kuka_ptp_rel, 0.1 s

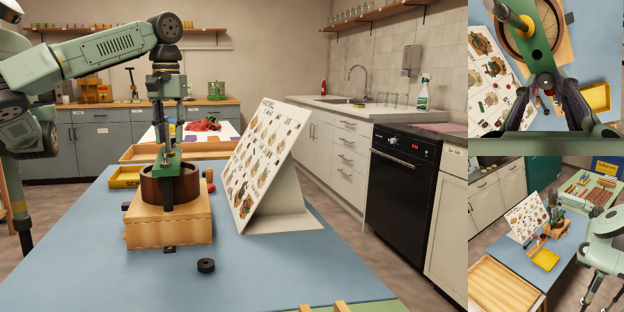R joints 87 112 -65 100 -63 109 141, 597 -230 194, 0 0 -100, -87 49 0, 33. Torso joints 596. Base. Camera 545 -1021 337, 25 94 -25, 96 -26 -1

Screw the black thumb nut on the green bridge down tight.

PTP_REL {A1 -0.25, A2 -0.24, A3 0.13, A4 -0.24, A5 -0.06, A6 0.40, A7 -12.65}
GRIP(39.8)
